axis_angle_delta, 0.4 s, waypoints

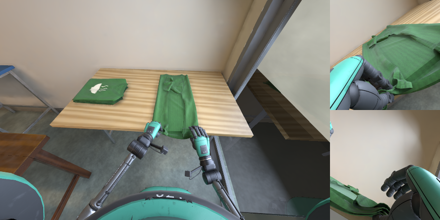R 422 -125 832, 89 25 -39, 38 9 92, 41, tips 15 18 124, 21 77 126, 4 73 126, -12 74 121, -27 75 109. L 430 51 819, 37 -20 -91, -90 17 -40, 0, tips 15 -36 125, 21 -52 126, 4 -52 126, -12 -48 122, -28 -49 109. Base. Head 3 46. Camera 102 4 1379, 66 4 -75, 5 -100 0

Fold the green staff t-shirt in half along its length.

right position: -0.1 0.0 -0.5; rotation: -0.75 0.66 -0.01 0.7; gripper: 2.7; thumb: 0.0 0.6 0.0; index: 0.0 -0.9 0.0; middle: 0.0 -1.0 0.0; ring: 0.0 -0.8 0.0; little: 0.0 -0.7 0.0
left position: 0.0 0.0 0.0; gripper: 0.0; thumb: 0.6 -4.5 -2.6; index: -0.3 2.6 -1.4; middle: 0.2 1.3 -0.7; ring: 0.0 0.1 -0.1; little: 0.0 -0.1 0.0
